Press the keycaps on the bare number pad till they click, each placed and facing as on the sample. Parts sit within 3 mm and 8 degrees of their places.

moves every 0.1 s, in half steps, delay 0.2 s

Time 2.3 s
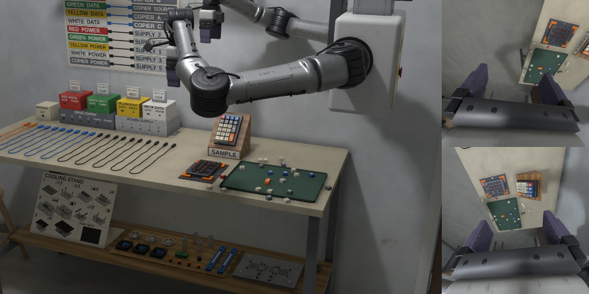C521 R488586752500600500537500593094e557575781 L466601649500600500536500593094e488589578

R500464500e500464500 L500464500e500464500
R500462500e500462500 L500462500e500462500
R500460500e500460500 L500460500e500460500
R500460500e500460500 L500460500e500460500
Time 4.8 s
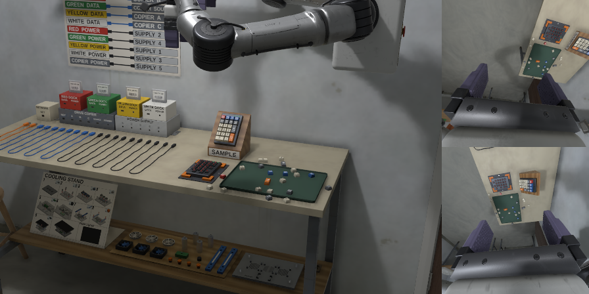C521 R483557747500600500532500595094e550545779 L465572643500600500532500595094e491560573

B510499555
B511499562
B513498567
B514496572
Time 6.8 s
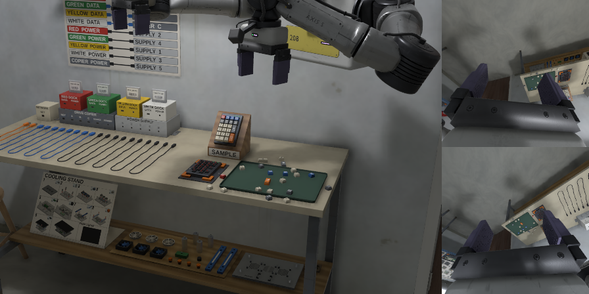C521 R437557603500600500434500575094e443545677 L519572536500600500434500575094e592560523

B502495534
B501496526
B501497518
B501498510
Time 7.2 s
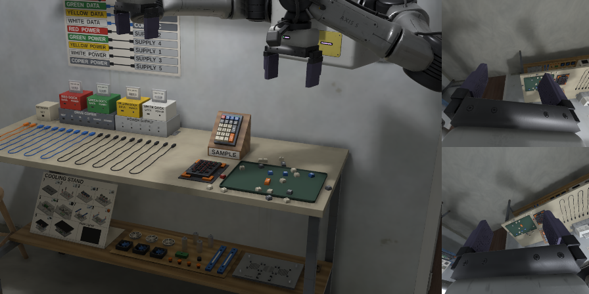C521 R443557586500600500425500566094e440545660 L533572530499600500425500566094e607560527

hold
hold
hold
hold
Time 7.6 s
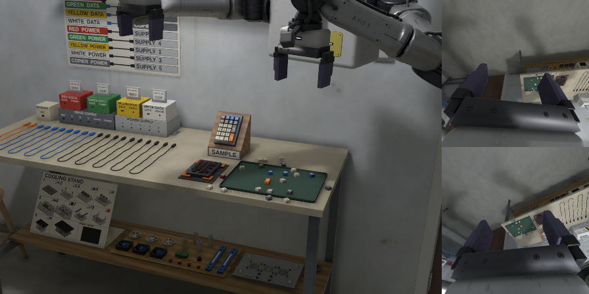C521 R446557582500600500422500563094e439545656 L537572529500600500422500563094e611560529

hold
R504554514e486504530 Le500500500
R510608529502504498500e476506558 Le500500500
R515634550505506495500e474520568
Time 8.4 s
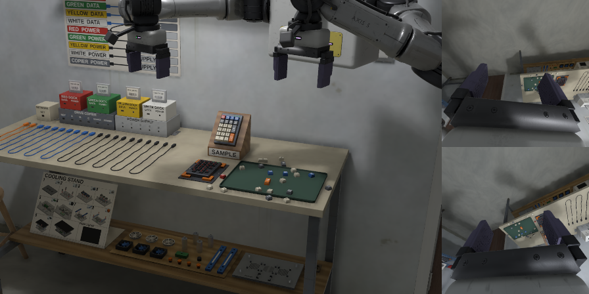C521 R449585593502600503425500566094e434550669 L537572529500600500422500563094e611560529

R528608579505508493500e496548569
R528606579505510495500
R528602579505510495500
R527594577505508493500
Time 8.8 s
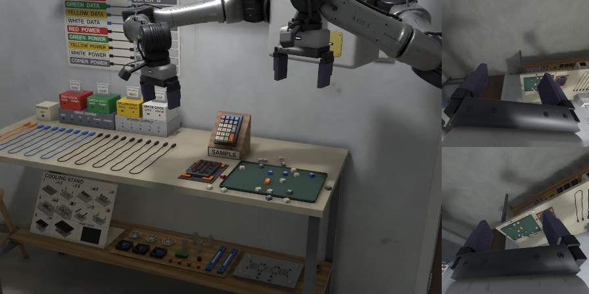C521 R455610610506600506430500571094e432562685 L537572529500600500422500563094e611560529

R526590579505508493500
R526586579505508493500
R527580577505508493500
R527574577505508495500
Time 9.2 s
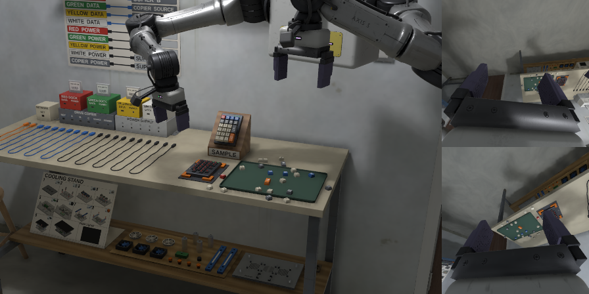C521 R461630627511599510434500575094e433571699 L537572529500600500422500563094e611560529

R528568579505508495500
R528560579505508493500
R528552579505508493500
R527540577505510493500
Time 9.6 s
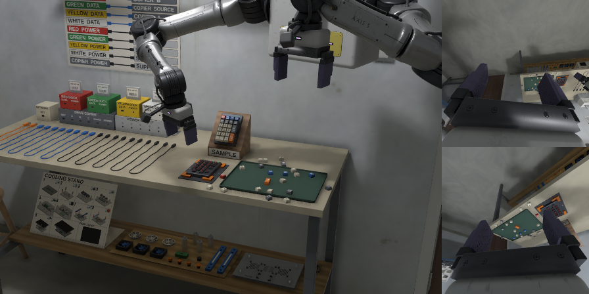C521 R467646644516598513439500579094e436575711 L537572529500600500422500563094e611560529

R527530577505510493500
R527516577503508493500
R528504579503508493500
R528500579505508493500
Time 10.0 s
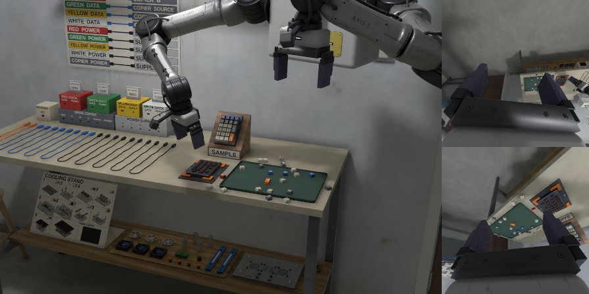C521 R473654661522597515445500583094e439576723 L537572529500600500422500563094e611560529

R527500577505508493500
R527500577503508493500
R527498577503508493500
R527498577505508493500
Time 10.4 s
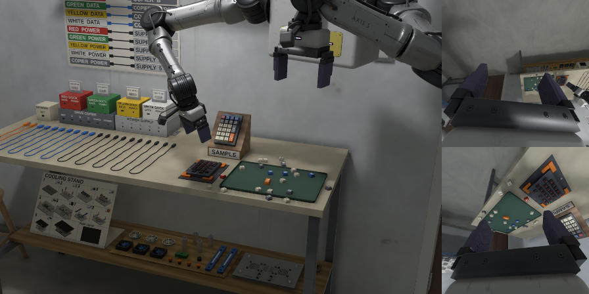C521 R479654677527595516450500586094e442570735 L537572529500600500422500563094e611560529

R527500577505508493500
R527500577503508493500
R528498579503510493500
R527498577503510493500
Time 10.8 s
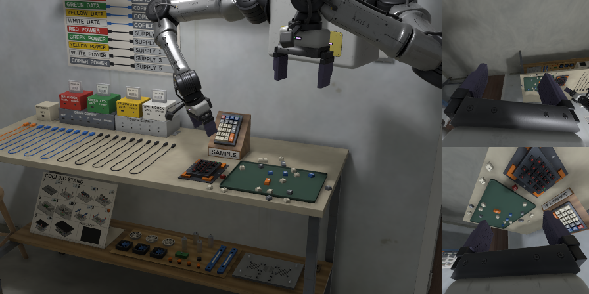C521 R485654694533593517455500589094e446562745 L537572529500600500422500563094e611560529

R527500577503508493500
R527500577503508493500
R527500577503508492500
R527510573503508492500
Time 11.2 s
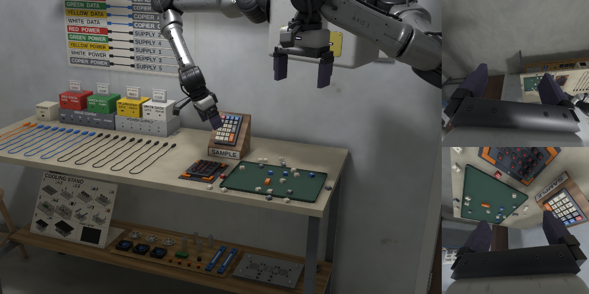C521 R491654711538591516461500592094e450553753 L537572529500600500422500563094e611560529

R524522569503508493500
R520536554503506495500
R514544540
R507544523502502498500
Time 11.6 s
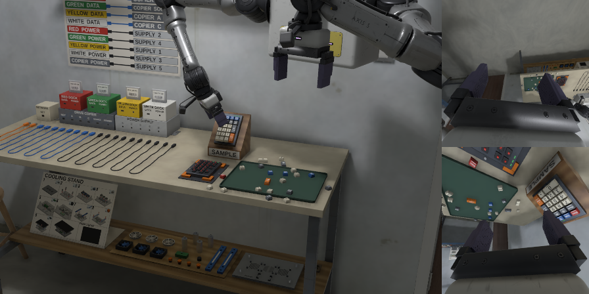C521 R497657726544589515467500594094e453547756 L537572529500600500422500563094e611560529

R504538514
R501522504
R500508500
hold
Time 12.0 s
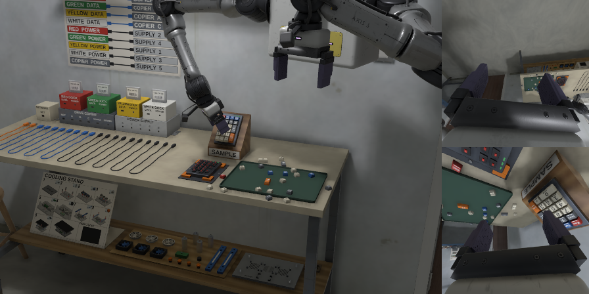C521 R498666731545588516468500595094e451554755 L537572529500600500422500563094e611560529

R500500500
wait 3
R504494499498486502460
R508490499497466505460
R514490496495444507460
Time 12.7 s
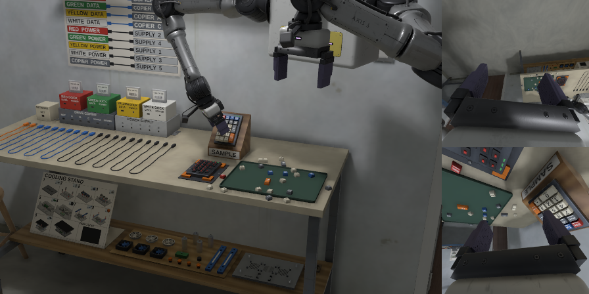C521 R498666731545588516468500595094e451555754 L537572529500600500422500563094e611560529

R517494493493426509500
R519498491492414511460
R519500491487410510460e493550477
R521500489487408508460e495554477
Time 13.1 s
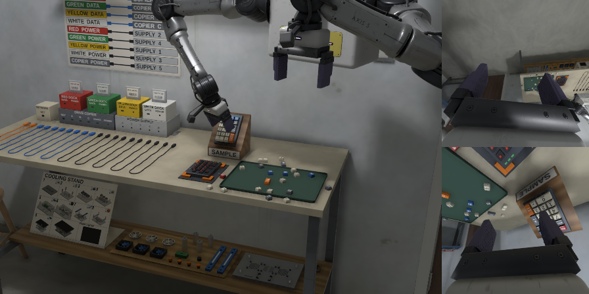C521 R501664730532591527434501575077e451558753 L537572529500600500422500563094e611560529

R518500485485408506468e499554478
R524502486486408502500
R522502485486408500500
R524504484485408496500
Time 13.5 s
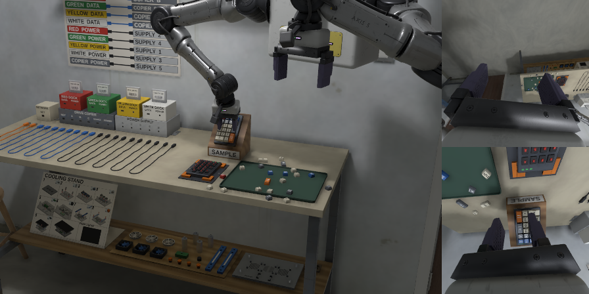C521 R505664728506595531401500517041e450569749 L537572529500600500422500563094e611560529

R524512484485408494500
R526526484487408492500
R528538484488408490500
R528550484490408487500e516544488
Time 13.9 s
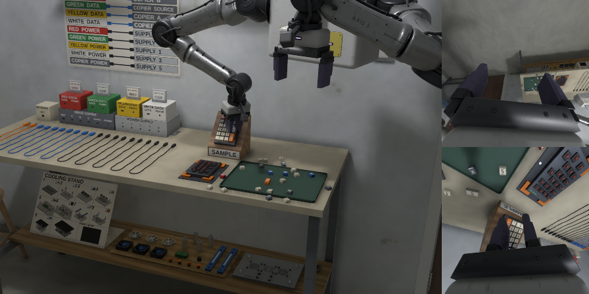C521 R510666724490598518413500450027e451579746 L537572529500600500422500563094e611560529

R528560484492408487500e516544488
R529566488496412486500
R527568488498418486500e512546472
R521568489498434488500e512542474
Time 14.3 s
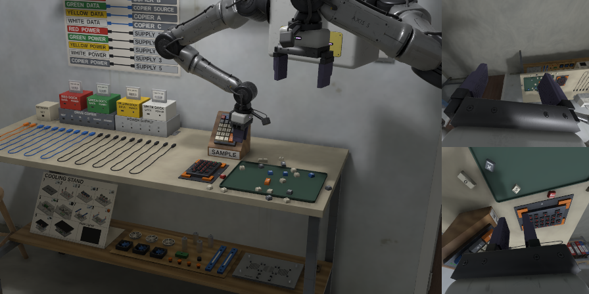C521 R516676721491600503465500406027e454589742 L537572529500600500422500563094e611560528

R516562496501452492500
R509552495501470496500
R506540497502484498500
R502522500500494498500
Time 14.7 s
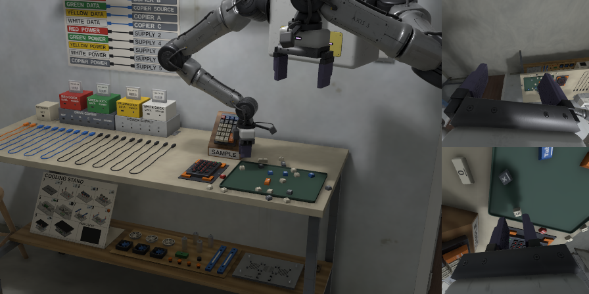C521 R521691719499600500515500401027e456598736 L537572529500600500422500563094e611560529

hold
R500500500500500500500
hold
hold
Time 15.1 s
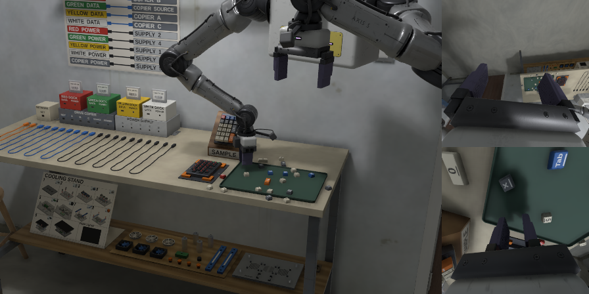C521 R522696718500600500522500402027e457602733 L537572529500600500422500563094e611560529

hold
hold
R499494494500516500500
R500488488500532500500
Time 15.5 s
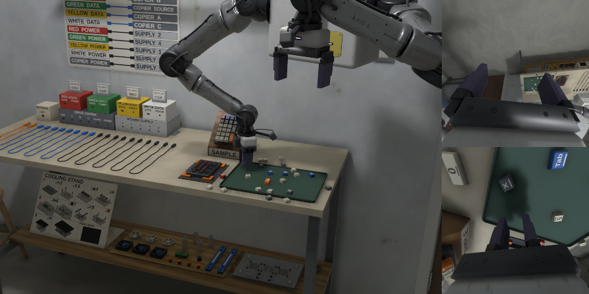C521 R522696718500600500522500402027e457602733 L537572529500600500422500563094e611560529

R501488480500554500500
R500492472500572500500
R501496467500582500500
R501498465500586500500e511508508
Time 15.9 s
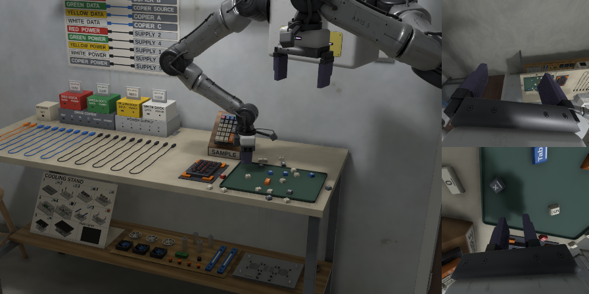C521 R522694716500600500499500400027e458601735 L537572529500600500422500563094e611560529

R501500465500588500500
R501502464500588500500
R501502467500584500500
R502504469500578500500
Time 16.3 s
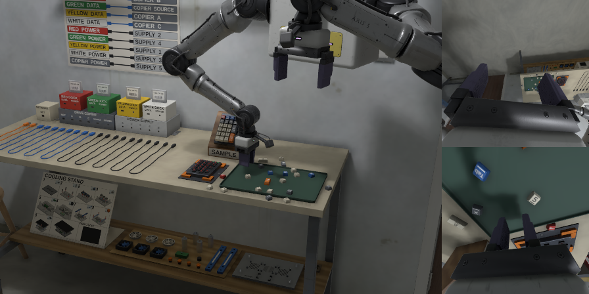C521 R522694708500600500440500420027e460602738 L537572529500600500422500563094e611560528

R501506476500562500500
R501508482500546500500
R500508488498528500500e506508497
R499508494500516500500
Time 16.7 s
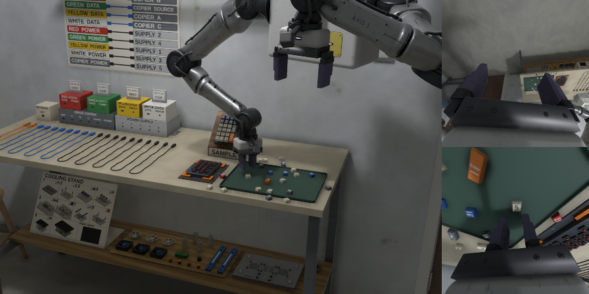C521 R522695702500600501407501464027e464605740 L537572529500600500422500563094e611560529

hold
hold
hold
hold
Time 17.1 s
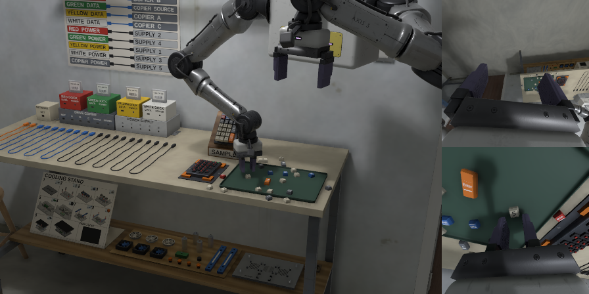C521 R522696700500600500402500479027e465606740 L537572529500600500422500563094e611560529

hold
R501498494
R503498490
R504500485
R504500487
R503500492
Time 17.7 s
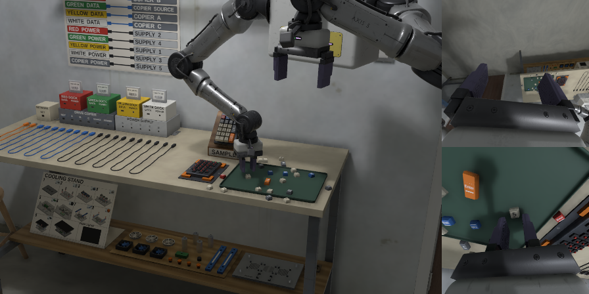C521 R523696699500600500402501478027e465606739 L537572529500600500422500563094e611560529

R501502496
hold
hold
hold
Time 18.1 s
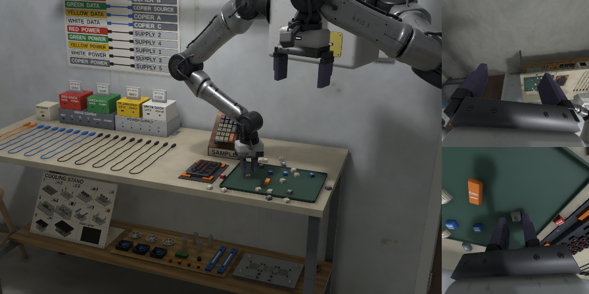C521 R523696697500600500402501478027e466608738 L537572529500600500422500563094e611560529

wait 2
R498512500498502500500
R498522500
R500526500
R500522498
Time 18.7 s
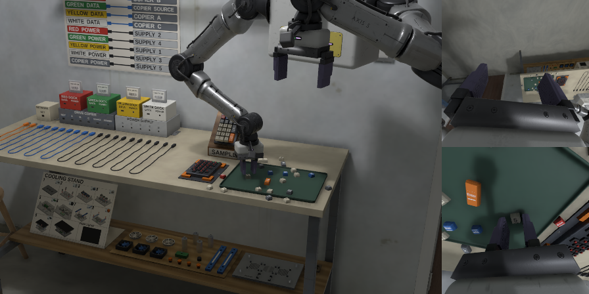C521 R523698697500600500402500479027e466608738 L537572529500600500422500563094e611560529

R500514500
R500504500500500500487
hold
R500500500
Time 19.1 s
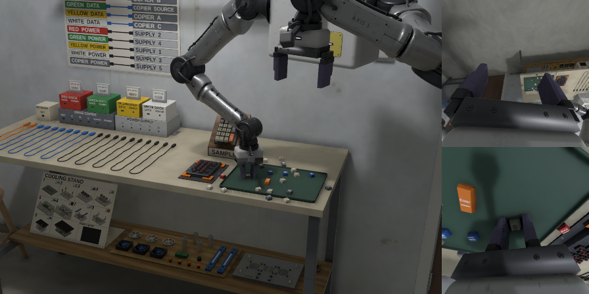C521 R523702697500600499402500479027e468610737 L537572529500600500422500563094e611560529

hold
hold
hold
R500498500
R500486500
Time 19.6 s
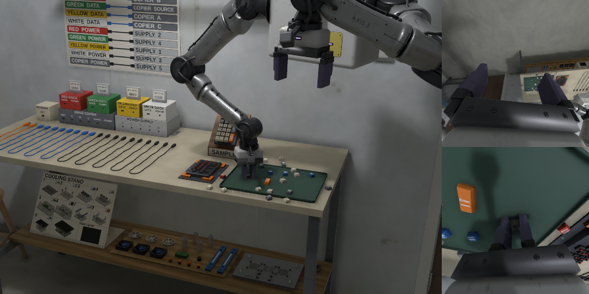C521 R523702697500600499402500479018e468610737 L537572529500600500422500563094e611560529

R498472500500498500496
R490460503500484500500
R479454507500464500500
R463458511500438500500
